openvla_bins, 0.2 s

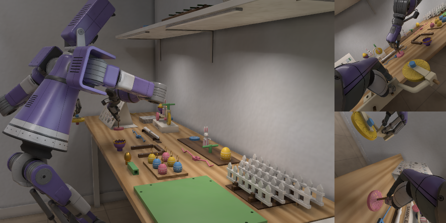R -285 42 1826, 34 85 39, -56 -15 81, 0, tips 15 38 124, 16 54 125, 6 45 63, -10 43 56. L -546 11 1876, 16 98 14, -98 18 -12, 2, tips 16 -39 124, 21 -58 127, 4 -55 125, -12 -52 121. Base. Camera 476, 0 -99 -17

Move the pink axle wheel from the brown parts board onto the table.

113 150 136 128 125 127 0 128 128 128 128 128 128 128 128 128 128 128 128 128 128 128 128 128 128 0 128 128 128 128 128 128 128 128 128 128 128 128 128 128 128
